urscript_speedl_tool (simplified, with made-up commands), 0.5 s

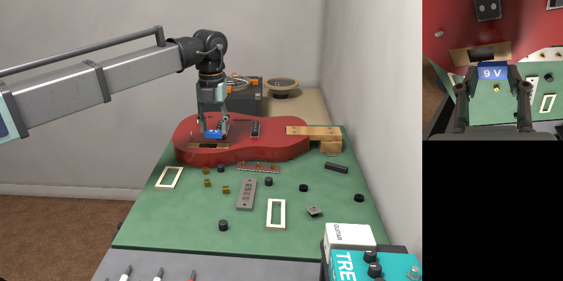R -14 417 935, 0 100 0, 97 0 -25, 47. Base. Camera 526, -2 44 90, 100 5 0

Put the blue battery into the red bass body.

speedl(in_tool([0.012, -0.023, 0.039, 0.00, 0.02, -0.09]), a=5)
rq_move(156)
set_base([0.000, 0.000, 0.000])
